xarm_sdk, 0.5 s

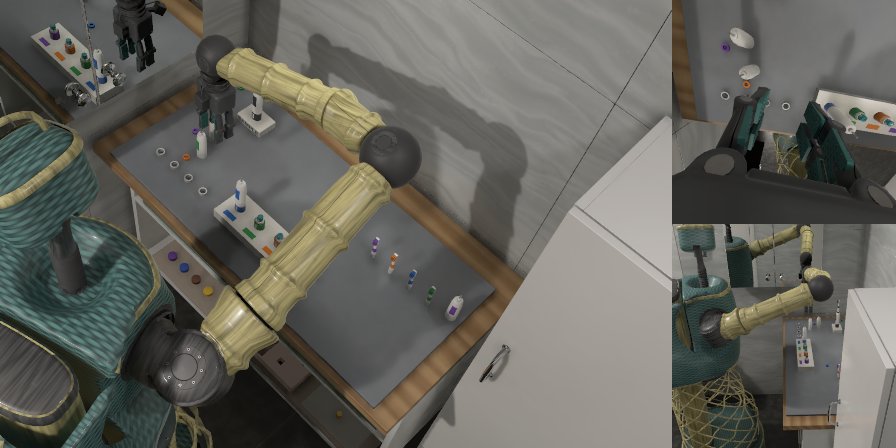R 656 107 211, 0 0 -100, -38 -92 0, 46. Base. Camera -406 -568 1688, 54 17 -82, 47 -88 13
arm.set_servo_cartesian([655.5, 107.0, 210.8, 179.9, 0.0, -22.3])
arm.set_gripper_position(350)
base.move(0.0, 0.0, 0.0)

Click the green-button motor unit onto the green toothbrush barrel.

arm.set_servo_cartesian([698.1, 176.2, 150.4, 180.5, -0.2, -27.5])
base.move(0.1, 0.0, 0.0)
